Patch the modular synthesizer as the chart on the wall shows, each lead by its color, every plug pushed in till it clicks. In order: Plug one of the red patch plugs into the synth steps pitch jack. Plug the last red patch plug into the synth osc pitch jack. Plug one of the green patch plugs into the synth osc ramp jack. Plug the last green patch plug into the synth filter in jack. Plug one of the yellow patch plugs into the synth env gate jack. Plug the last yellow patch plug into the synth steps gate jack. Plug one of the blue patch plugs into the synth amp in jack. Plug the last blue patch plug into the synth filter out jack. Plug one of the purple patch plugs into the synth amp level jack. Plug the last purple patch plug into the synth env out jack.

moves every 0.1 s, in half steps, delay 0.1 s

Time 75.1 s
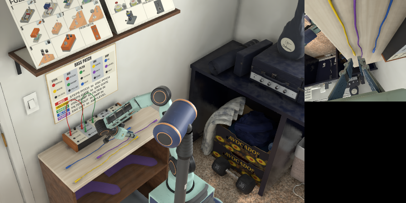C538 R473868642548569554427498568020e514774613

R522520523
R518528520498498501500
R509532509
R504530503e493514519
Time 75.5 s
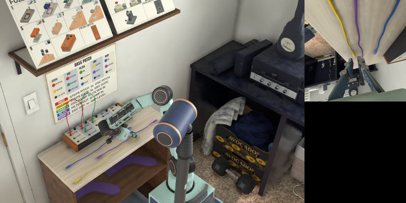C538 R477872645548569554426498567017e516774614

R501524502
R500514500
hold
hold
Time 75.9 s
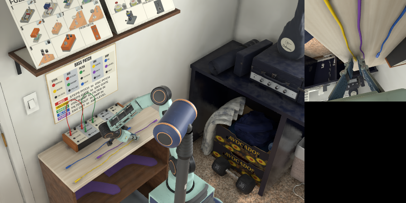C538 R477876646548569555426498567017e514776617

R500504500501500502483
hold
hold
R498502501498500501500
R498502501
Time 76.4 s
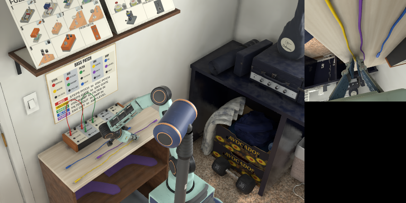C538 R477876645548569555426498567009e514776617

hold
hold
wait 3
R491484504501500502500
R484464508503502505500
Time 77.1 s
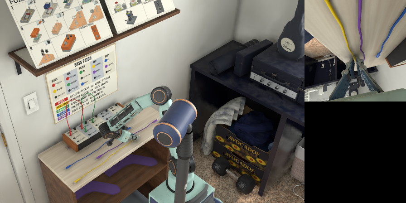C538 R477876646548569555426498567009e514776617

R478456510507508514500
R477458513510514522500
R474464515513518527500
R476470514514518529500e517486485
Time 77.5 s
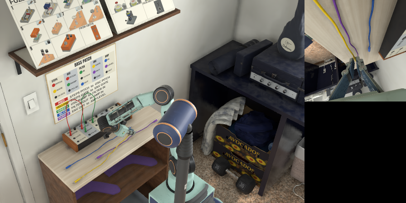C538 R472867648543571555432485572009e517773612

R474472515512518530500
R473472517512520530500
R471472518510520531500
R471474518509520529500
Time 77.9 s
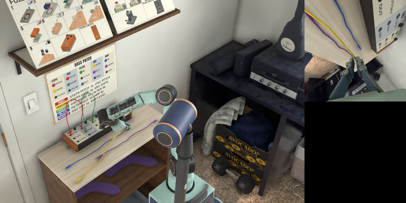C538 R466861652535575556449465579009e521770609

R468474517509520529500
R468474517509520529500
R467474520508520530500
R467476520506522531500
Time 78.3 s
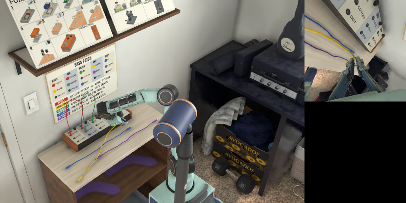C538 R459854656526579556474450583009e522768606

R466478521506522531500
R466478521506522531500e504502503
R465478519506522531500e504502505
R466478521506522531500
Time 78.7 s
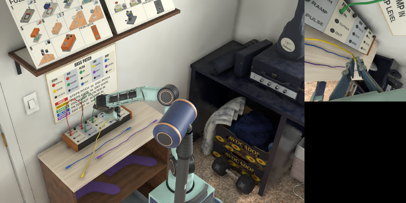C538 R452849660518582555497445583009e523768606

R465480519504522531500
R466482521504520531500
R467484520504520531500
R467486520502520532500
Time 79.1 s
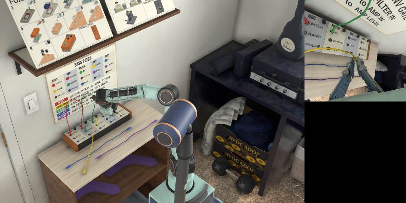C538 R444845665507583555527445579009e523768607

R467488520502518532500
R469490519502518532500
R471492518500516533500
R474496519499514536500
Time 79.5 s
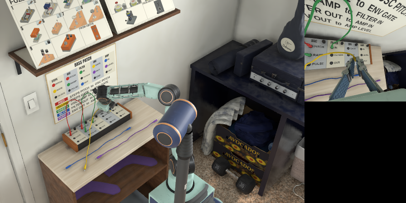C538 R438843669496583556548453574009e524768607

R478500519499512536500e525492497
R480504518498508537500
R483510519496506537500
R486514518496504537500
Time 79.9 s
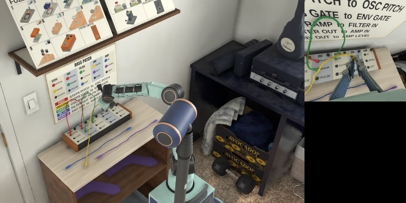C538 R433843674476580555566472570009e530766605

R491516518493500537500
R495522518490498536500
R495530518489498532500
R494534516491498527500
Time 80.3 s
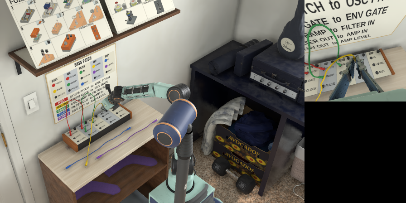C538 R431848677455574550570495571009e536765605

R494538512493498514500
R496536506
R496522502500500500500
hold
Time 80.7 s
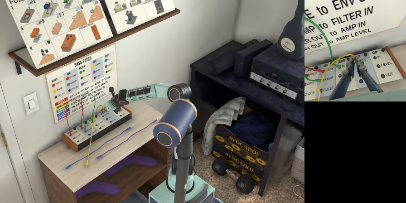C538 R430855679450573547570501572009e535767608

R502500499
hold
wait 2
R500508500
R503514501
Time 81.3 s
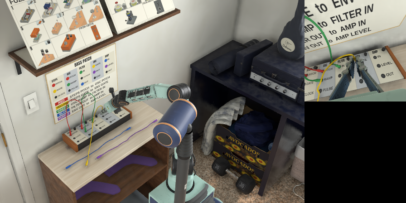C538 R430855679450573547570501572009e535767608

R501514502
R501510502
R500508500
R500508500
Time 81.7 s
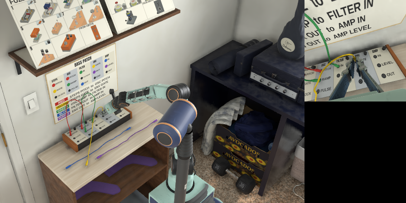C538 R430858679450573547570501572009e534767609

R500510500
R502514499498500501500
R503516501
R503520501496502497500e500508513
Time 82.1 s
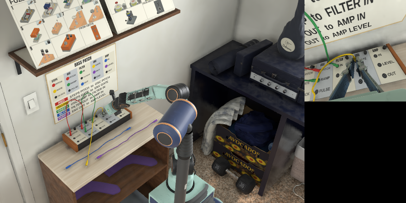C538 R430859679450572547570501572009e533767609

R503520501e499510516
R504522500
R504524500496500495500
R504526500
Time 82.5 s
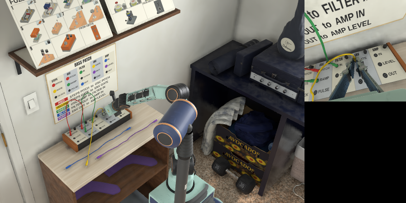C538 R430860679450572547570502571009e533768610

hold
hold
hold
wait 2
R503508501499500498500
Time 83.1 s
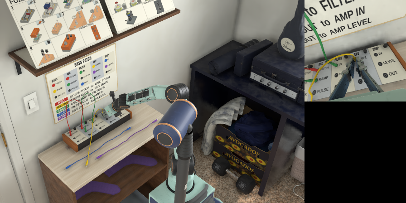C538 R430861679450573547570502572009e533768610

R500502500500500500510
R500500500500500500508
hold
hold
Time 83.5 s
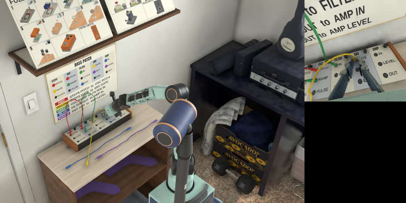C538 R430861679450573547570502572017e533768610

R502498499
R511486490
R521468479
R534450468499502503500
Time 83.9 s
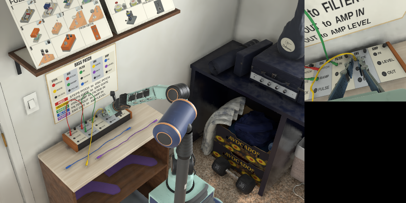C538 R432859678450573547570502572017e534767609

R541442460493504503500
R536446460482508509500e560488469
R526458466473512513503e563500497
R515468471469514515500e554508512
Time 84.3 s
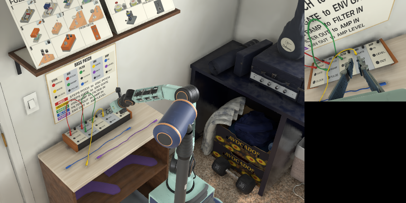C538 R439848670448574544573511568017e544762598

R509472472467514514500e544510517
R502478472466514512500e534512519
R500482471466516512500e526512521
R494488469467516509500e517510521
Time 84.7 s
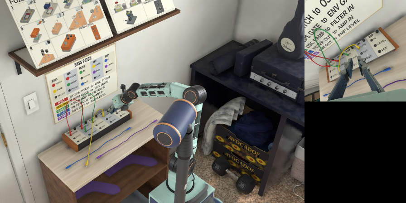C538 R441842663445578530578535552020e555764601

R489492468466516507500e508508521
R484496466468516507500e500508518
R484498461467516505500
R482498458467516505500
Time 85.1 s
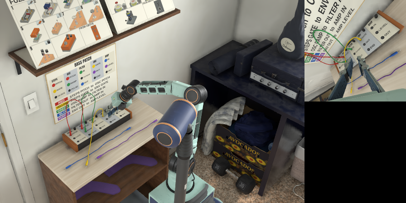C538 R439840655444581517581550531020e555766605

R479498457466516503500
R478500455467514500500
R479502452466514499500
R478504449466512499500
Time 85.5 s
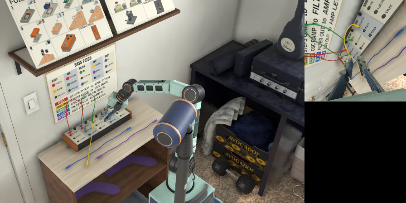C538 R435840647444583504582555511020e553766607

R478506449465512497500
R476508445464510495500e481516534
R474510441464506495500
R475514443463502493500
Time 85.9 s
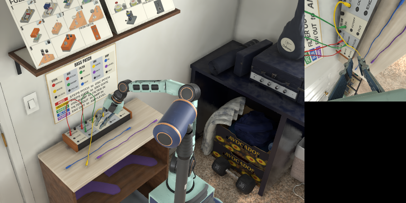C538 R429842635446583487584553489020e549768612

R474516441464500490500
R473520444465498488500
R475522448467494487500
R478526453468490484500
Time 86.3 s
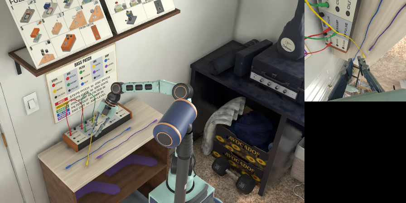C538 R423847621454580462589540477020e539776624

R478528455468488484500
R479530461471488481500
R482532467474486479500e429562543
R483534468476484478500
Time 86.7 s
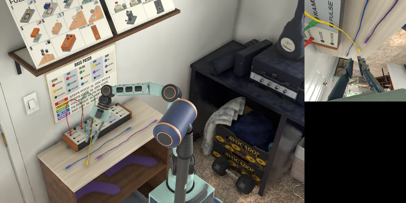C538 R419852614468575443595524478020e528785631

R484536472478484477500
R484540476483484477500
R488544479486486480500
R491544482492492488500
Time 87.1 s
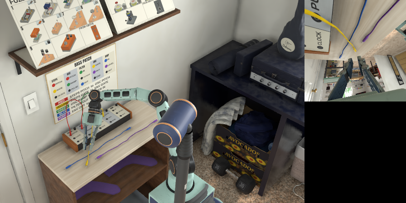C538 R415861608488569429599504487020e511799637

R497536488
R499520494
hold
R500500500
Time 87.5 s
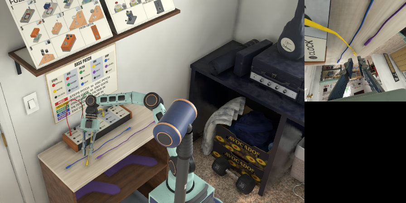C538 R415867605492568427599501489020e505804638

hold
hold
R499508483500494500497
R497516466499490498500
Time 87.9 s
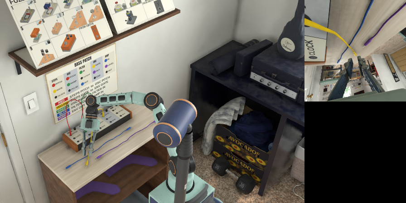C538 R415868604492568427600501491020e505804638

R496526469
R499532485500496500500
R500530496e497518508
R499524498
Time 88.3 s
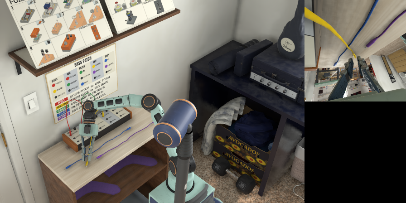C538 R414873600496568427600500495017e502806638

R501512502
R500504500
hold
R500500500500500500483
hold
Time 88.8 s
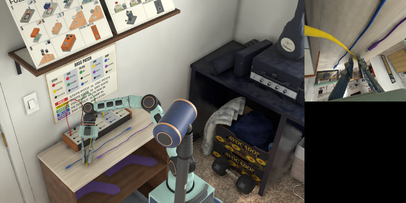C538 R414876600496568427600500495017e502808639

hold
hold
hold
hold
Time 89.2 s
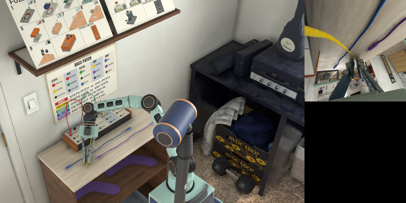C538 R414876600496568427600501495009e502808639

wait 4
R497482504502500504500
R496464506503498507500
R497460508505494515500
R495466509508490525500
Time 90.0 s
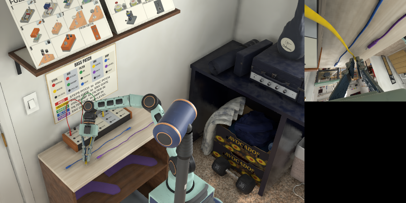C538 R414871601494569428600505496009e504805638

R495470509510488531500
R495470509513486532500
R494472512515486531500
R493472512516484530500e529482501
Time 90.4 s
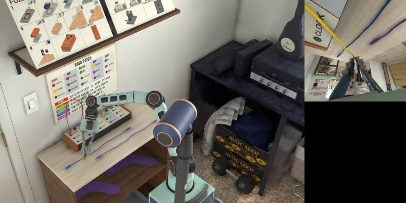C538 R413865602486572432597524505009e509801637

R493472512516484530500
R493472512518484529500
R492470515518484529500
R492472515519484526500
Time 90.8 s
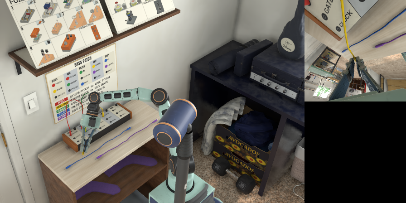C538 R411859605477577440588543521009e515796637

R491474518521484525500
R491474518523484525500
R488472521523484525500
R488474521523486525500
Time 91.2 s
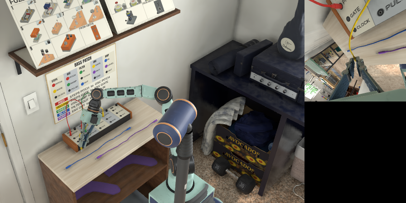C538 R409852609468580449575554539009e519792635

R487476524525486524500e520488495
R487478524526486523500
R486478527528486522500
R486478527530488521500
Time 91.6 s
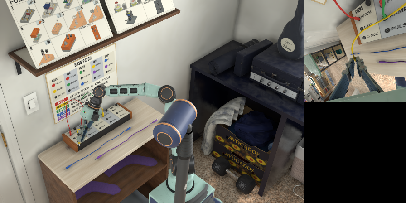C538 R407847614459582461560557557009e523789634

R484482527531492518500
R485488529531494518500
R485490529533496518500
R485494529535500517500
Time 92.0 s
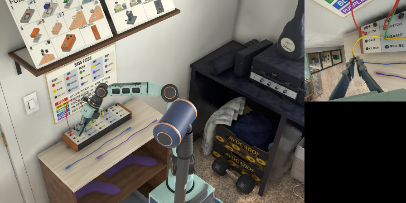C538 R403843620449583477547549573009e527783630

R486500527534504515500e512466465
R487504524535506512500
R488510521536508510500
R488512517537512507500
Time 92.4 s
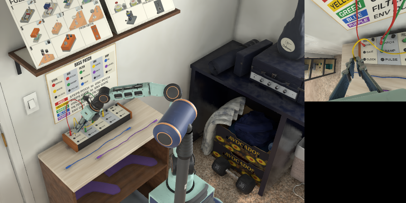C538 R400843626440580499544534583009e529776622

R487516515537514502500
R488518512536514501500
R489524510532514498500
R491528509528514498500
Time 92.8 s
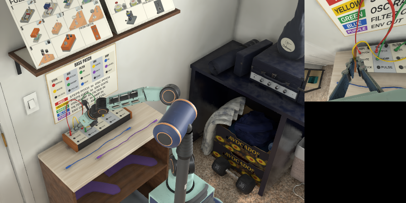C538 R397846628439576524550513586009e524767605

R493532508
R496534506504504500500
R501522506
R500508500
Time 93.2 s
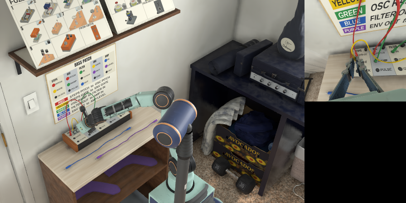C538 R396853630442572537555502583009e517766599

hold
hold
hold
R500508500
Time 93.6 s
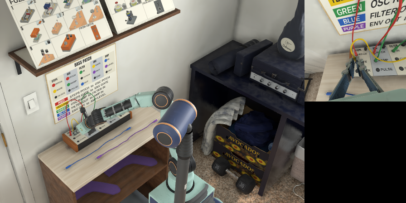C538 R396854630442572537556502583009e516766599

R501514497499500503500
R499514498
R500508500
R500510500
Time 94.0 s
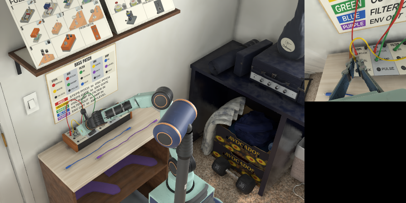C538 R396856629441572537555503583009e515766598

R500510500
R500510500
R501512502499500498500
R502518499
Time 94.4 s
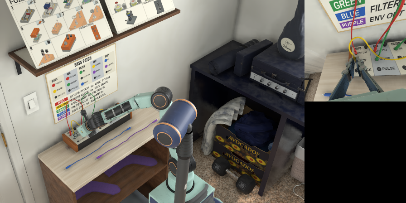C538 R396858630441572537555503583009e515767599

R502520499498500496500
R503520501
R503520501
R503522501497500495500
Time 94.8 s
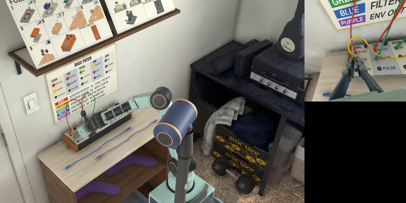C538 R396860630441572536555503583009e514767599

R503524501
hold
hold
R503516501
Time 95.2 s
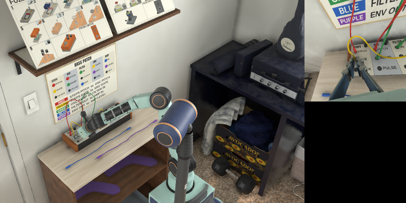C538 R396861630442573536555503583009e513768600

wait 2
R500508500499502498500
R500502500501500502510
R500500500501500502508
hold
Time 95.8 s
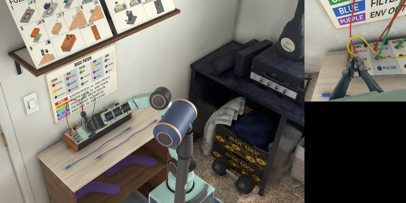C538 R396861630441572537555503583009e513767599

hold
R502498499
R512484492e518492496
R525468483
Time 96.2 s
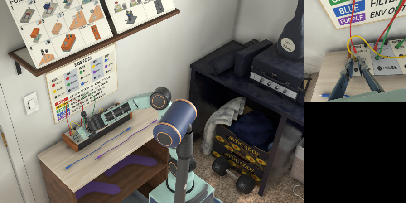C538 R396861629441572537555503583017e515767598

R542450476503498496500
R552440469505494493500
R548446475513490485500
R537460485520484477503
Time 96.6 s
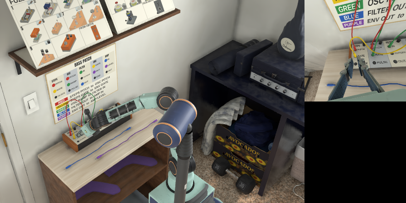C538 R405849624442572538553498585017e525761588

R530472492520480473500
R528474498520480473500
R526478503520480473500
R524484504518480473500
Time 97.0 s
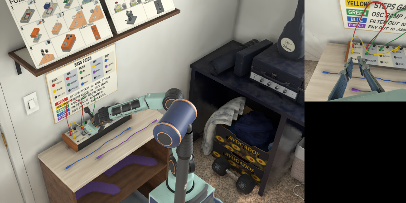C538 R411844623450576541540478589020e528759585

R525488510517480472500
R525492515517480472500e501504515
R526496521516480473500
R529496524515480471500
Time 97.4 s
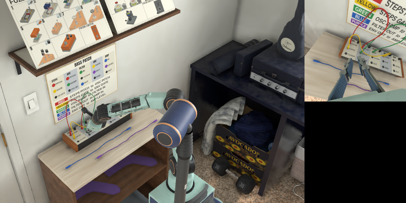C538 R416841624459579545520459589020e529759585

R531498523514478469500
R530500526513480472500
R534500528513480472500
R535500527512480470500
